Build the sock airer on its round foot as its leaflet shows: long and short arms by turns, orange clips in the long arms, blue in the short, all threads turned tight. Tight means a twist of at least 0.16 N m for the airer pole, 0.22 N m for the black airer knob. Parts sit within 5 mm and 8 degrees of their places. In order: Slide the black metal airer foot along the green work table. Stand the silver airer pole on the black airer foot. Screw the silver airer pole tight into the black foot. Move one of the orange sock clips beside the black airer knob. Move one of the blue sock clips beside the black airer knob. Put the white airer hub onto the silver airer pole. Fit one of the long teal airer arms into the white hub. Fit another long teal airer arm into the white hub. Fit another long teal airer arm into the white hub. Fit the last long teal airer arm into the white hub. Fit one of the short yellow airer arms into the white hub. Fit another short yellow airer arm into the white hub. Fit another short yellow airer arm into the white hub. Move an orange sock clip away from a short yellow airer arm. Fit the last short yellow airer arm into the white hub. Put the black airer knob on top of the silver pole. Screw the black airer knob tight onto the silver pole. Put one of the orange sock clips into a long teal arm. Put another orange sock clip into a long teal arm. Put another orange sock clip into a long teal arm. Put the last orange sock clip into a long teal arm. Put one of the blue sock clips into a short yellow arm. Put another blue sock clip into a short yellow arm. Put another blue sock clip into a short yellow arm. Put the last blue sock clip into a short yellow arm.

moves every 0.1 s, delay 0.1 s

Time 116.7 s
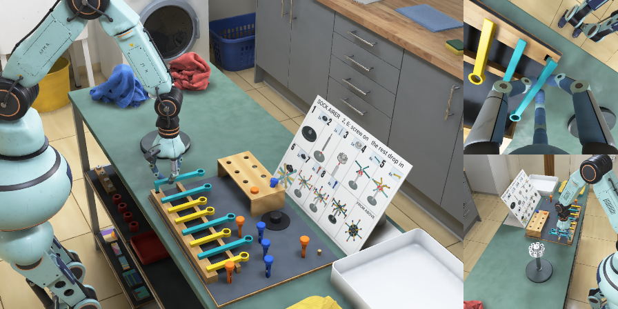C534 R456770619495600496455501589019t500484647i516509646m483508647e413634626

R498454522501489500500
R498450527501488500500
R497449530501487500500
R497449529501487501500
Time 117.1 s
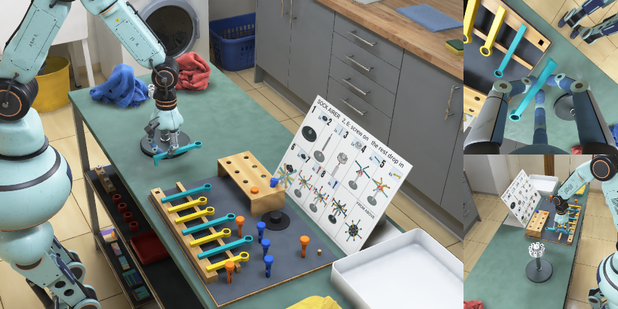C534 R455751628496600496443501582019t500484647i516509646m483508647e399624630

R498449530501486501500
R498451532501486500500
R497454536501486500500
R497463543501486501500
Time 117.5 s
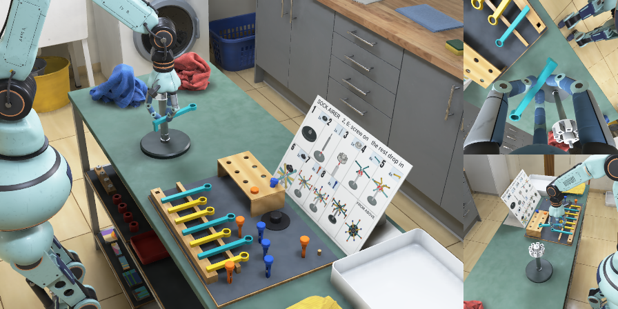C534 R454729641497600496427501569019t500484647i516509646m483508647e384617633

R497474551501485501500
R496487556501486501500
R496495559501486500500
R496499560501486500500
